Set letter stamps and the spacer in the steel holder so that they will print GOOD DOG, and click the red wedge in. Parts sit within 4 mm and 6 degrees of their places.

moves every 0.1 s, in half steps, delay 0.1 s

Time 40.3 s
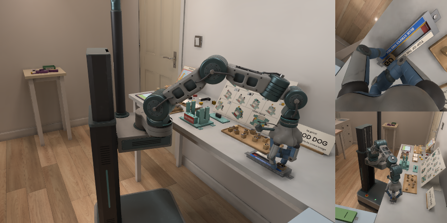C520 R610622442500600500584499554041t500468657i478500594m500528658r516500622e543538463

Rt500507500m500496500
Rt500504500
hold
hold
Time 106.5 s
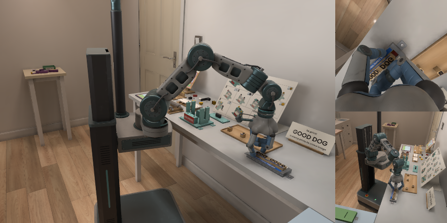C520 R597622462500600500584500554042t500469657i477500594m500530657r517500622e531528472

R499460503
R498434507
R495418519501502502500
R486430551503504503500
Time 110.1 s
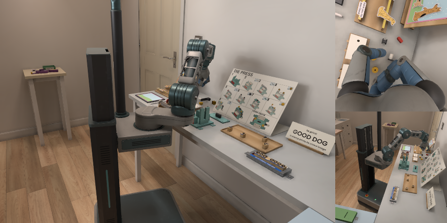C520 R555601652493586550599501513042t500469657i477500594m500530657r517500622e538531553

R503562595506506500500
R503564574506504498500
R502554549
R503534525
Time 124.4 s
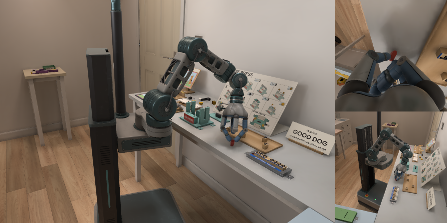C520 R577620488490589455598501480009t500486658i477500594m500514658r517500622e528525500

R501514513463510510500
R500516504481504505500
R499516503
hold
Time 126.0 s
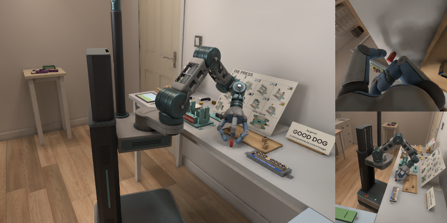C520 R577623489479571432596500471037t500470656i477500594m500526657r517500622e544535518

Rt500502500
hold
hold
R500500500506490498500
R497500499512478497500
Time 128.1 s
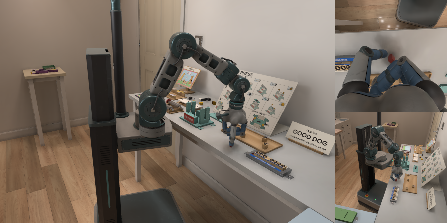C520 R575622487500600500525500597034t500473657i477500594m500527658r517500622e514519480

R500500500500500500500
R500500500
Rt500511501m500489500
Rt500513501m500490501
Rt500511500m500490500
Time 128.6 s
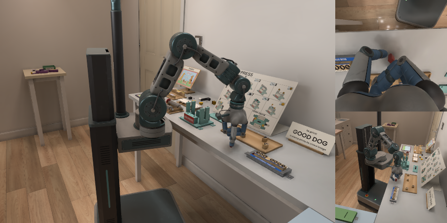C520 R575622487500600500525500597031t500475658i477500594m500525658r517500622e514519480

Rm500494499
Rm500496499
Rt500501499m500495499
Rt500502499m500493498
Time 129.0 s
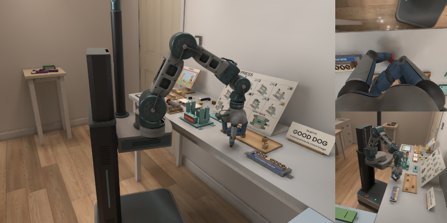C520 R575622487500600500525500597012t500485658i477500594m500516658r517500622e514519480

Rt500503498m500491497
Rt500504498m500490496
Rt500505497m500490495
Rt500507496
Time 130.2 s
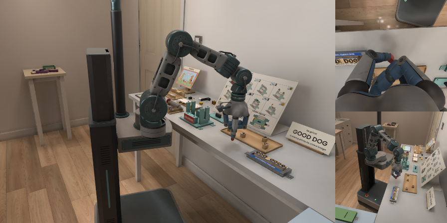C520 R576610485501600500529500596009t500486657i477500594m500514658r517500622e510517480

R543482455500548500500
R548494447500556500500
R553500443500558500500
R552502445500558500500
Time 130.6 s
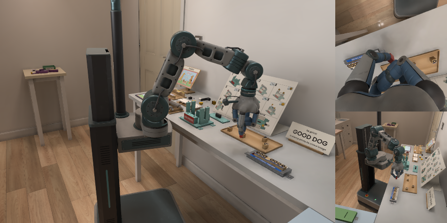C520 R584606477500600500556500583009t500486657i477500594m500514658r517500622e516518478

R544508453500550500500
R533514463500538500500
R520528479499522498500
R508536493
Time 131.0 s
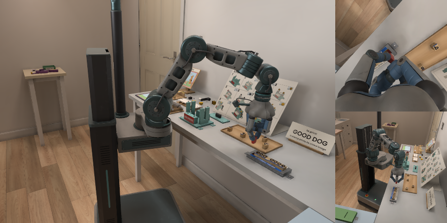C520 R593608467499600501582500557009t500486657i477500594m500514658r517500622e525522475

R500530500e505512496
R500516500
R500506500
hold
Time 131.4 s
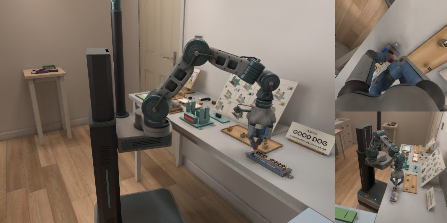C520 R595614466500600500584500554009t500486657i477500594m500514658r517500622e527524474

hold
R499498498500502500500
hold
R500500500
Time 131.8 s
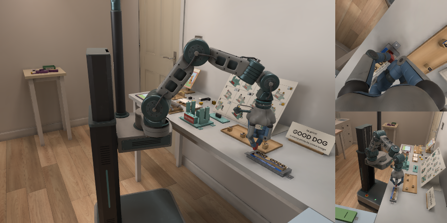C520 R595614466500600500584500554009t500486657i477500594m500514658r517500622e527524474

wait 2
R500504500
R500510500498498501500
R500514500
R502514499
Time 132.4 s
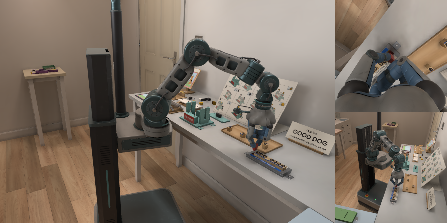C520 R595615466500600500584500554009t500486657i477500594m500514658r517500622e528525474

R501514497
R499516498
R500514500
R500510500
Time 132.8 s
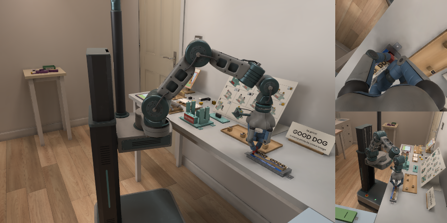C520 R595618466500600499584501554009t500486657i477500594m500514658r517500622e529525474

R500508500
R500506500
R500504500
R497502499
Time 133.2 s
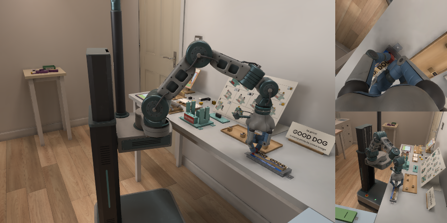C520 R595620466500600499584500554009t500486657i477500594m500514658r517500622e529526474

R497502499
hold
Rt500500501m500499499
Rt500500502
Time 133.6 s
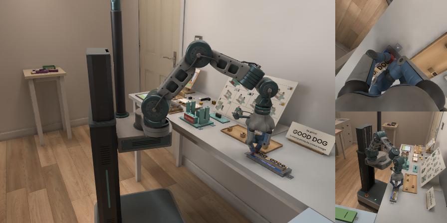C520 R595620466500600499584500554009t500486657i477500594m500514658r517500622e529526474

Rt500497501m500502499
Rt500496500m500502499
Rt500496497m500502499
Rt500499498m500501500
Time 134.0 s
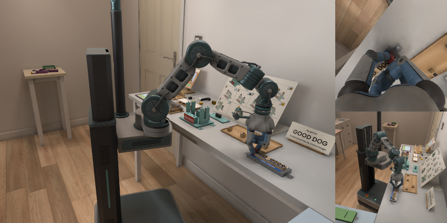C520 R594620466500600499584501554014t500483658i477500594m500516658r517500622e529526474

Rt500500499
Rt500501501
hold
Rt500500501
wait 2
R499488498502500499500
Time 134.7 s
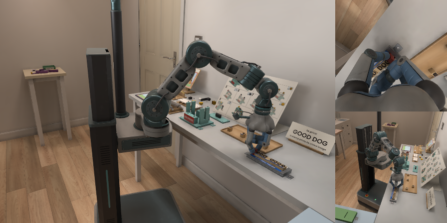C520 R595620466500600499584500554016t500482657i477500594m500518658r517500622e529526474

R499476498
R499476498
R500486500500502500500
hold
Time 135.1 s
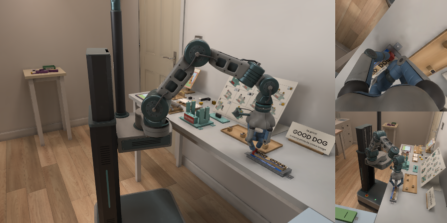C520 R594617465500600500584500554017t500482658i477500594m500518658r517500622e528525474

hold
hold
Rt500509500m500492500
hold
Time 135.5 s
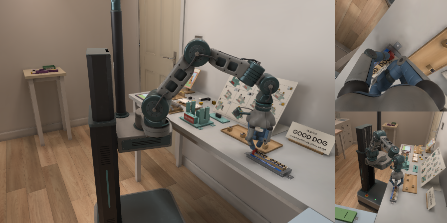C520 R594616465500600500585500553016t500482658i477500594m500517658r517500622e528524474

Rt500507500
hold
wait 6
R500502500
R500504500
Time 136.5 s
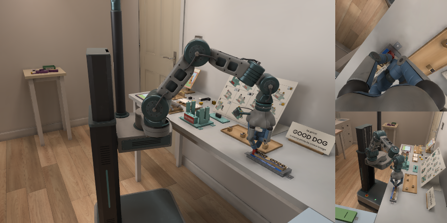C520 R594616465500600500585500553000t500491658i477500594m500510658r517500622e528524474

R500506500
R500508500
R500510500
R500512500
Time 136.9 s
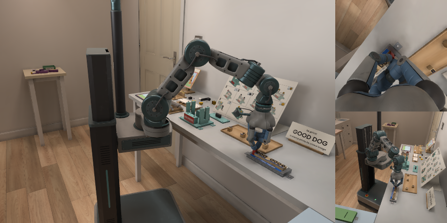C520 R594617465500600500585500553000t500491658i477500594m500510658r517500622e528525474

R500514500t500499500
R500518500
R500520500
R498520501t500498501
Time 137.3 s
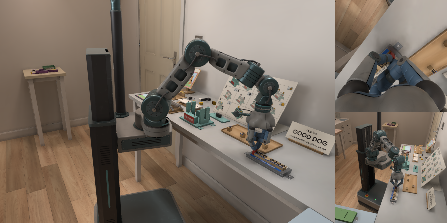C520 R595617465501600500585499553000t500491657i477500594m500509657r517500622e528525474

Rt500498502
hold
hold
R500510500499498503500t500480500i534500557m500520500r467500532
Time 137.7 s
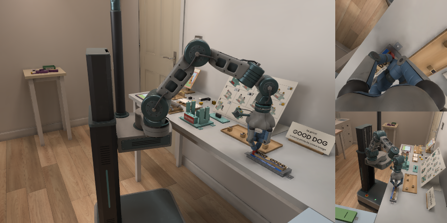C520 R595617465501600500585499553000t500491657i477500594m500509657r517500622e528525474

R500498500t500469499i555500561m500536499r451500533
R500480500t500455496i569500558m500553496r440500530
R499456498t500463499i571500538m500541498r451500508
R497430497t500479501i546500510m500521500
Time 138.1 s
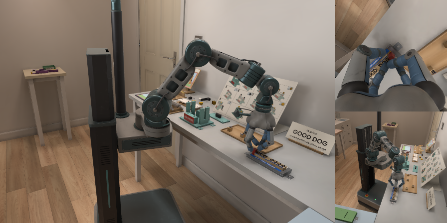C520 R594615465500600500584500554076t500454656i526500653m500548656r467500656e527524474

R493410494i524500502m500505502
R488410492
R486430492501500502500
R490460495
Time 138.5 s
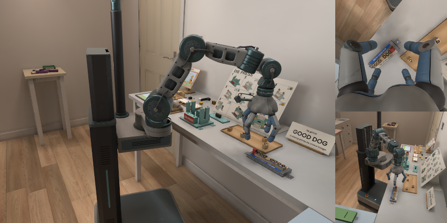C520 R593599464500600499584500554101t500440657i558500657m500560657r442500657e523520475

R495480498
hold
hold
hold
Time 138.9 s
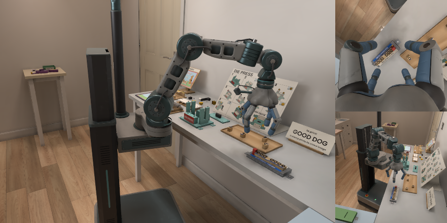C520 R591593463499600500584501554101t500440657i559500657m500560658r441500657e521519475

hold
hold
hold
hold
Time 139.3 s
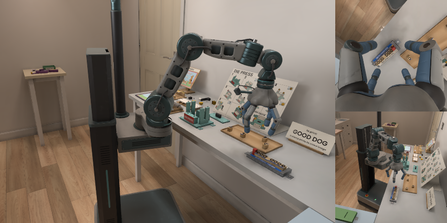C520 R591593463499600500584501554101t500440657i559500657m500560658r441500657e521519475

hold
hold
hold
hold
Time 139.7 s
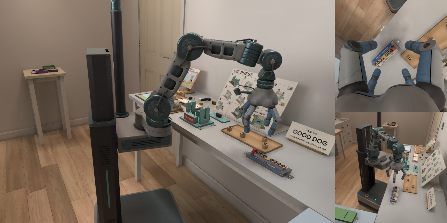C520 R591593463499600500584501554101t500440657i559500657m500560658r441500657e521519475

done
